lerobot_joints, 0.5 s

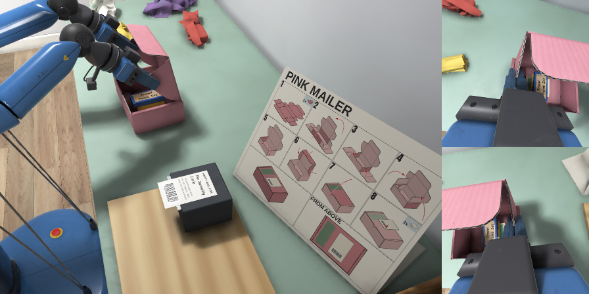R joints -30 -6 113 -21 -67 28, 509 -56 152, 71 2 -71, 4 -100 1, 6. L joints -12 -12 118 -9 -63 12, 508 154 152, 71 -1 -71, -2 -100 -1, 6. Torso joints 773. Base. Camera 316 -913 713, 30 67 -68, 91 -42 0
{"right_j1.pos": -29.8, "right_j2.pos": -6.1, "right_j3.pos": 113.2, "right_j4.pos": -21.2, "right_j5.pos": -67.3, "right_j6.pos": 28.2, "right_grip.pos": 7, "left_j1.pos": -12.5, "left_j2.pos": -11.7, "left_j3.pos": 118.5, "left_j4.pos": -9.3, "left_j5.pos": -62.8, "left_j6.pos": 12.0, "left_grip.pos": 6, "t1.pos": 772.8, "forward.pos": 0.0, "left.pos": 0.0, "turn_left.pos": 0.0}

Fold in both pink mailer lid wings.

{"right_j1.pos": -39.2, "right_j2.pos": -11.2, "right_j3.pos": 105.8, "right_j4.pos": -46.2, "right_j5.pos": -54.0, "right_j6.pos": 59.4, "right_grip.pos": 0, "left_j1.pos": -21.2, "left_j2.pos": -18.9, "left_j3.pos": 112.1, "left_j4.pos": -34.3, "left_j5.pos": -41.9, "left_j6.pos": 43.6, "left_grip.pos": 0, "t1.pos": 772.6, "forward.pos": 0.0, "left.pos": 0.1, "turn_left.pos": 0.0}
